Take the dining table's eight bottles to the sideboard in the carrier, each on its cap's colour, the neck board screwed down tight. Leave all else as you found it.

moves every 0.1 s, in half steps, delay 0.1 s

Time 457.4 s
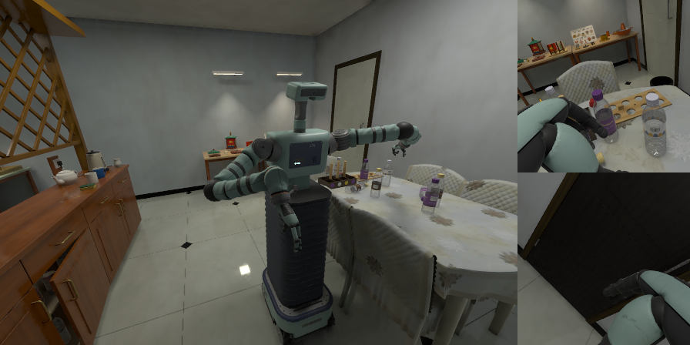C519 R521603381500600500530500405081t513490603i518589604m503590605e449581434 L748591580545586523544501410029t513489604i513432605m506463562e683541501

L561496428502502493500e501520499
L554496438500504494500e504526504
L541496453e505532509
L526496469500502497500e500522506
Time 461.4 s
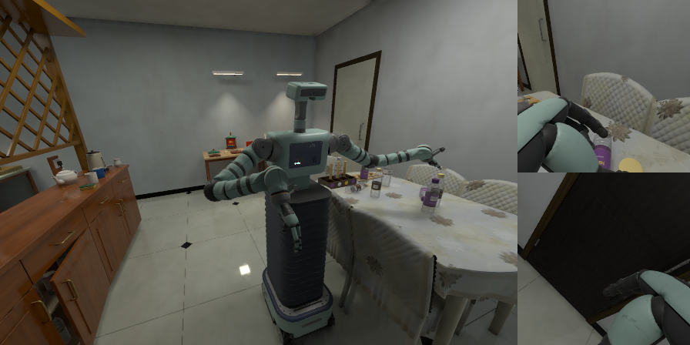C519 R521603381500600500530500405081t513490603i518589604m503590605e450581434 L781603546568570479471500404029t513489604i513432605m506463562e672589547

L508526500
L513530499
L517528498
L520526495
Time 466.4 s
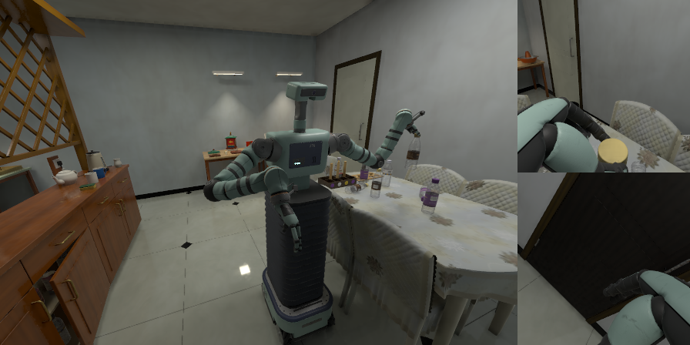C519 R520603381500600500530500405081t513490603i518589604m503590605e449581434 L742550557571569488482500402015t513480604i512443605m506463554e675588538

L457496597500478503500e489502535
L457498594501478501500e488502539
L457498594500478500500e485502542
L455496595500478500500e482502545
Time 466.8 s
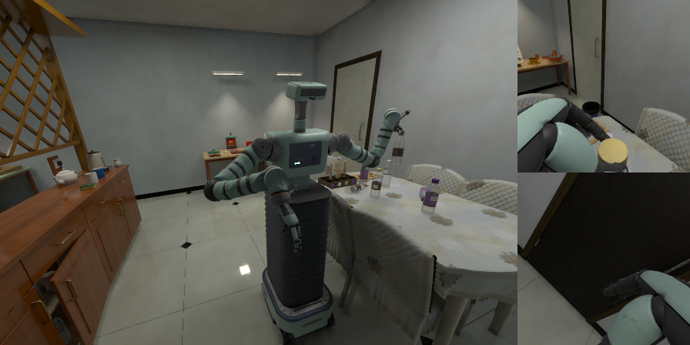C519 R520603381500600501530500405081t513490603i518589604m503590605e450581434 L733550578572570498497500400015t513480604i512443605m506463554e673588546

L455498595501478501500e482498548
L457498597500480500500e479498548
L457498597500480500500e476496550
L457496594501478499500e475494552
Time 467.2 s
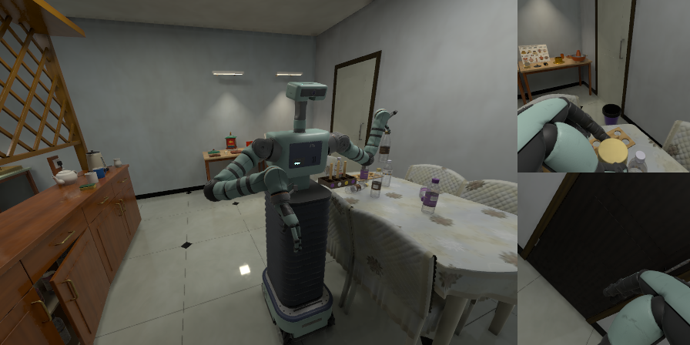C519 R520603381500600500530500405081t513490603i518589604m503590605e450581434 L723550599571570509513499401015t513480604i512443605m506463554e669588556

L457498594503478500500e472494552
L457496594501478501500e469492552
L457496594500478500500e468488553
L457498594500480500500e466486552
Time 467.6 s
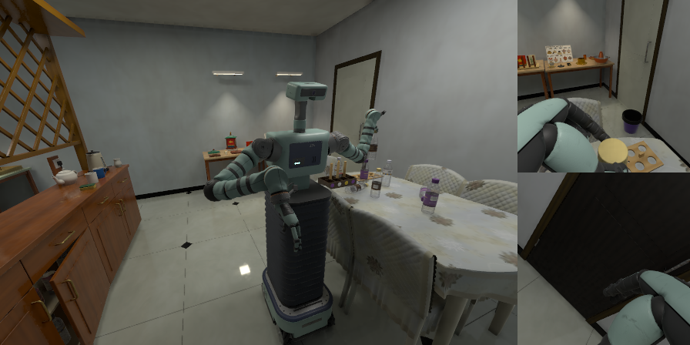C519 R520603381500600500530500405081t513490603i518589604m503590605e450581434 L713550620569570520528500404015t513480604i512443605m506463554e663586568

L455498595501480499500e465484550
L457496594501478499500e462480550
L457496594500478500500e459476550
L457498594500480500500
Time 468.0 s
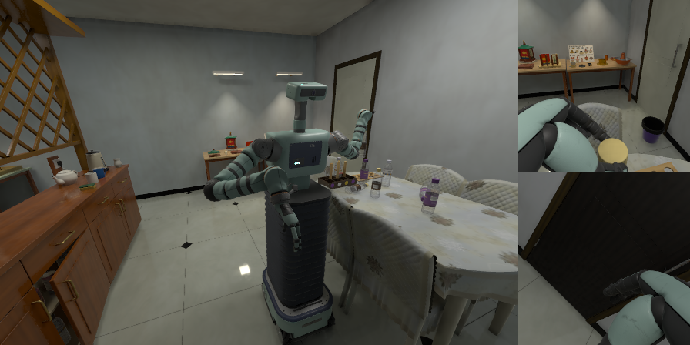C519 R520603381500600500530500405081t513490603i518589604m503590605e449581434 L704550641565570530543500410015t513480604i512443605m506463554e655582579

L458500592503480500500
L458512590503480500500
L461528581501480499500
L470552562501486499500
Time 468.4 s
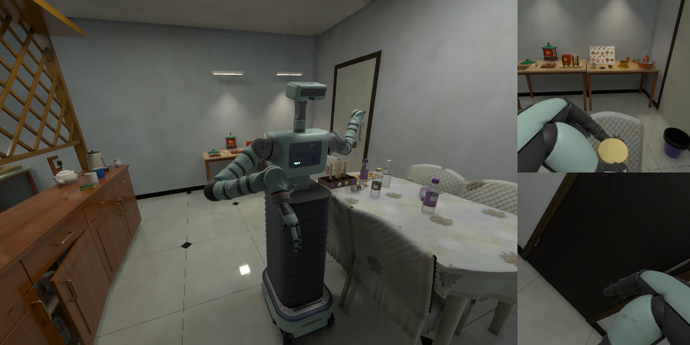C519 R520603381500600500530500405081t513490603i518589604m503590605e450581434 L694551662559570540556500417015t513480604i512443605m506463554e647576588

L482574539501492501500e464532506
L493584518500496500500e469544496
L498584504e475550488
L500584497e476550484
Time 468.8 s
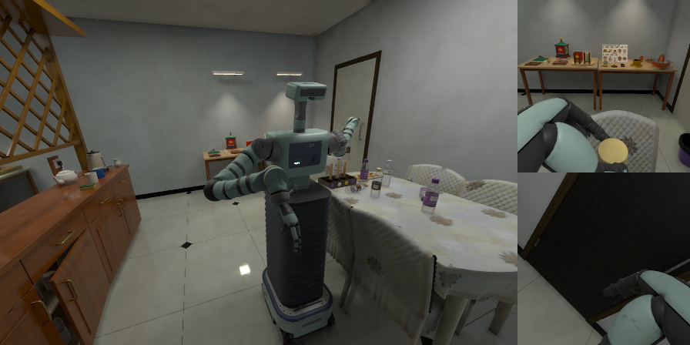C519 R520603381500600500530500405081t513490603i518589604m503590605e450581434 L690567672556570544562500421015t513480604i512443605m506463554e640581590

L500584497e476546484
L499580499
L499574499
L499556499500500500500
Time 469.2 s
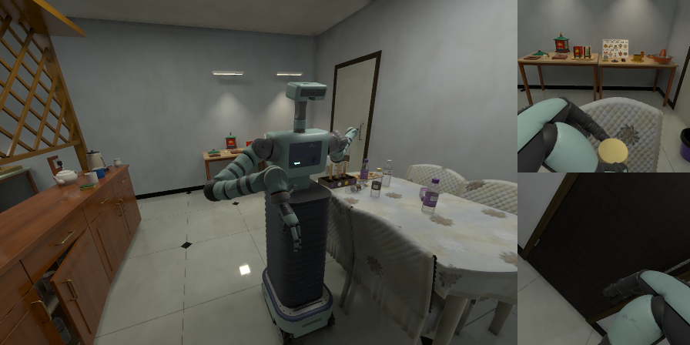C519 R520603381500600500530500405081t513490603i518589604m503590605e450581434 L690586672556570544562500422015t513480604i512443605m506463554e635591586

L499538499
L499518499
hold
hold
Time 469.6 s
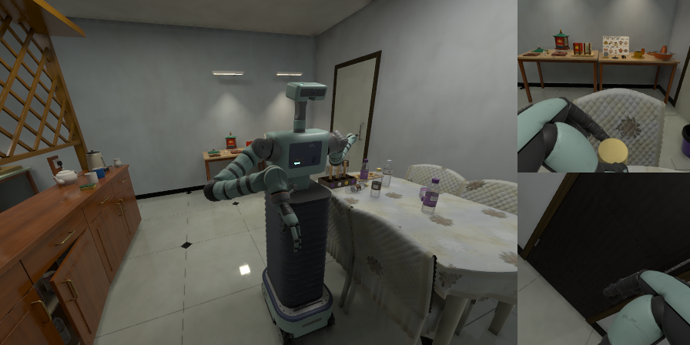C519 R520603381500600500530500405081t513490603i518589604m503590605e450581434 L690596672556570544562500422015t513480604i512443605m506463554e633595584

L499496499
hold
hold
L500498497
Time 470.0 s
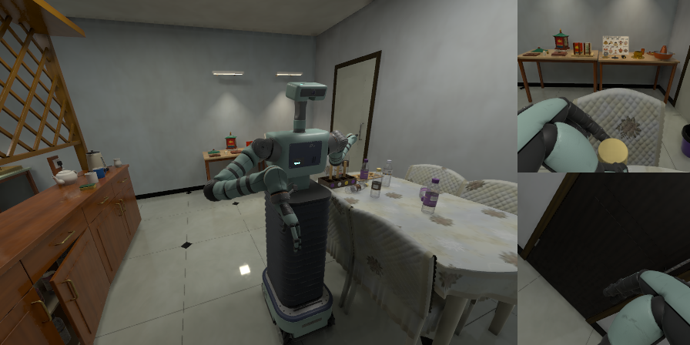C519 R520603381500600500530500405081t513490603i518589604m503590605e450581434 L690596672556570544562500422015t513480604i512443605m506463554e633595584

hold
hold
hold
Lt500488497i502513496m500499499
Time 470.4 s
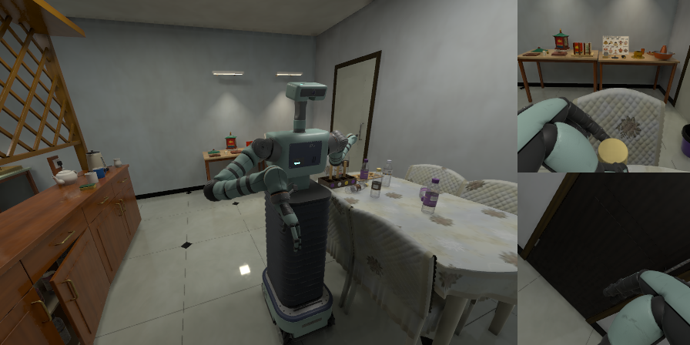C519 R520603381500600500530500405081t513490603i518589604m503590605e450581434 L690596672556570544562500422015t513480604i512443605m506463554e633596584

L501502499
L503512500
L501520501503500500500
L500524500
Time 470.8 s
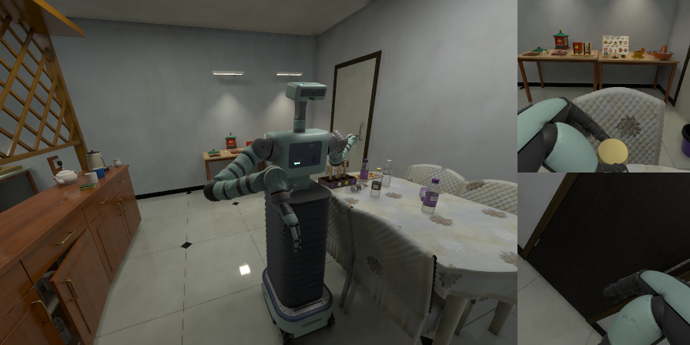C519 R520603381500600500530500405081t513490603i518589604m503590605e450581434 L690597672556570544562500422015t512481604i512444605m506462553e633596584

L500528500
L501530499
L500534497
L499538499
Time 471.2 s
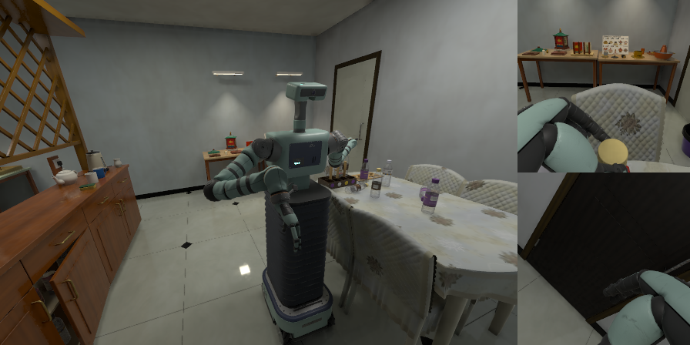C519 R520603381500600500530500405081t513490603i518589604m503590605e450581434 L691605672556569545562501422016t512481604i513444605m506462553e631599582

L497536500
L499528499
L500516500
L500506500
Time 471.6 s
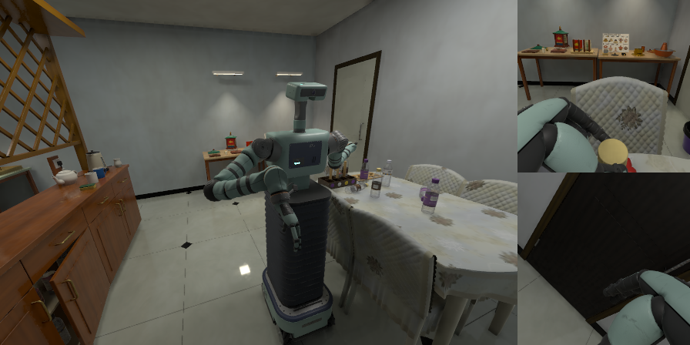C519 R520603381500600500530500405081t513490603i518589604m503590605e450581434 L691612672556569545562501422016t512481604i513444605m506462553e630600581

Lt501493499i501506499
Lt501500500i500501500
L499496499t500501500i500499500
Lt500502500i500499500
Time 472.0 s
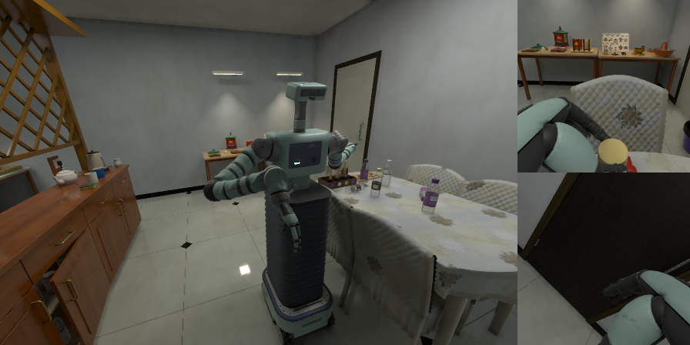C519 R520603381500600500530500405081t513490603i518589604m503590605e450581434 L691614672556569545562501422017t512482604i512442605m506462553e630600581

Lt499502500i500498500
Lt500503500i500497500
Lt500506500i500492500m500501504
Lt500504500m500502506
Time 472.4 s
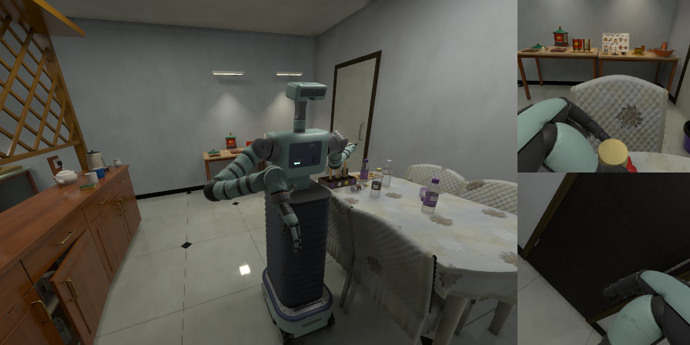C519 R520603381500600500530500405081t513490603i518589604m503590605e450581434 L691613672556569545562501422020t512484604i512440605m506462553e630600581

Lm500502506
Lm500500505
Lm500499504
Lt501500500
